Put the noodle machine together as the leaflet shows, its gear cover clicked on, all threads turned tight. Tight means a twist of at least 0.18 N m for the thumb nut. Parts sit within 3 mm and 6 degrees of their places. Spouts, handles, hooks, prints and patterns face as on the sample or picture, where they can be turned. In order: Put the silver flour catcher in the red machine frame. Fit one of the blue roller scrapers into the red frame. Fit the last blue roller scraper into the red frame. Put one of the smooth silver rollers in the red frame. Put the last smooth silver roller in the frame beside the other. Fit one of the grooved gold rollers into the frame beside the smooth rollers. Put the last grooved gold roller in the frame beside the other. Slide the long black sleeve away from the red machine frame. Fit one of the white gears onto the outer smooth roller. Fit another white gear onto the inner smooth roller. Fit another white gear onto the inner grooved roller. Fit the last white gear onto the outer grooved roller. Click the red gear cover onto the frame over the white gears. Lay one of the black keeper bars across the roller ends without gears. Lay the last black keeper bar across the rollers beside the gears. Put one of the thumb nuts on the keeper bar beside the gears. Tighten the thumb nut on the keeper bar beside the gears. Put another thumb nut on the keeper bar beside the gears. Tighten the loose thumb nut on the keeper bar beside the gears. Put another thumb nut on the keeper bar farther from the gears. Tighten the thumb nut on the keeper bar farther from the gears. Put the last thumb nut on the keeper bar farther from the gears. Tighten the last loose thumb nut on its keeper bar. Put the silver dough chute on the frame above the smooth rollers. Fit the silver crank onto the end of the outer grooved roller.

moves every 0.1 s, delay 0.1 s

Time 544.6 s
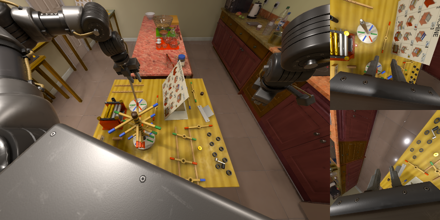C554 R603584327543586527440550437026e612493274 L467597374521596518598480491034e396523339 E522554

L554477499507512498500
L550478500506511499500
L543481500505510499500e533483507
L537484500505509499500
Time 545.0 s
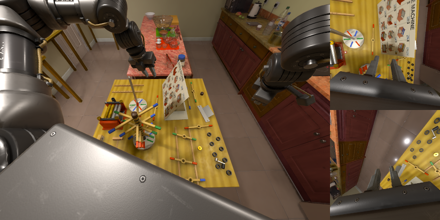C554 R603585327543586527440550437026e612493274 L490587374527594523594480472034e414516345 E522554

L529487499504507499500
L522490500503505500500
L512494500502503500500
hold
